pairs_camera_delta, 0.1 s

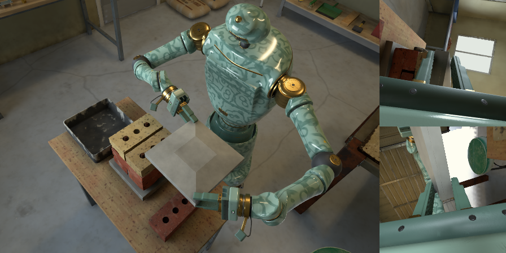R 11 -17 978, 60 76 -24, -24 46 85, 31. L 24 220 794, -98 -7 20, -9 -73 -67, 30. Base. Camera 1762, 9 -62 -78

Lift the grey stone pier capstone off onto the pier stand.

R: position x=+50 y=+0 z=+8 rotation rx=+0.4 ry=-1.4 rz=-0.1 grip=-30 | L: position x=+49 y=+3 z=+6 rotation rx=-0.8 ry=+0.5 rz=-1.1 grip=-30 | base forward=+0 left=+0 turn_left=+0.0
